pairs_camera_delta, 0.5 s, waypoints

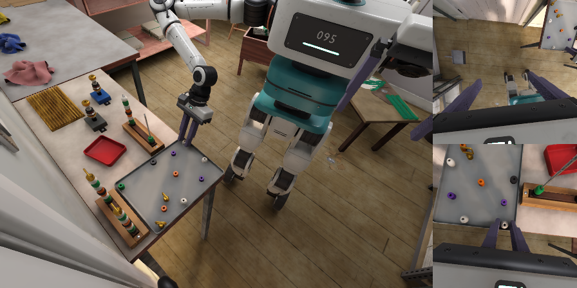R -120 -14 809, -33 76 55, -71 -59 38, 28. L 316 -51 416, -8 61 79, -87 -43 25, 128. Base. Camera 667, 8 -61 -79

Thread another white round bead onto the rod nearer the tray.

R: position x=-2 y=+4 z=+2 rotation rx=+0.0 ry=-0.3 rz=-0.4 grip=-12 | L: position x=+0 y=+0 z=+0
